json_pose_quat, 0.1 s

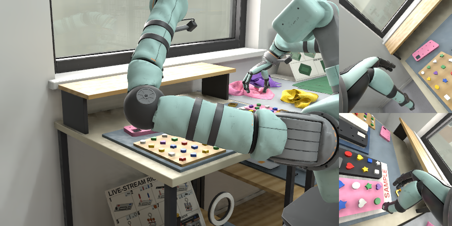R 624 -418 91, -1 0 -100, 76 65 -1, 48, tips 13 9 105, 17 70 105, 3 70 106. L 596 194 251, -1 0 -100, -99 12 1, 81, tips 13 10 103, 18 -89 104, 3 -90 105. Base. Camera -217 1031 479, 64 -72 -28, -75 -66 0
{"right": {"position": [0.624, -0.418, 0.091], "rotation": [0.004, -0.416, -0.909, 0.002], "gripper": 0.048, "thumb": [0.013, 0.009, 0.105], "index": [0.017, 0.070, 0.105], "middle": [0.003, 0.070, 0.106]}, "left": {"position": [0.596, 0.194, 0.251], "rotation": [0.004, 0.662, -0.750, -0.006], "gripper": 0.081, "thumb": [0.013, 0.010, 0.103], "index": [0.018, -0.089, 0.104], "middle": [0.003, -0.090, 0.105]}, "base": [0.000, 0.000, 0.000]}

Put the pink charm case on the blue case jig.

{"right": {"position": [0.656, -0.429, 0.090], "rotation": [-0.002, -0.486, -0.874, 0.001], "thumb": [0.013, 0.010, 0.105], "middle": [0.003, 0.069, 0.105]}, "left": {"position": [0.631, 0.157, 0.238], "rotation": [0.002, 0.652, -0.758, 0.002]}}
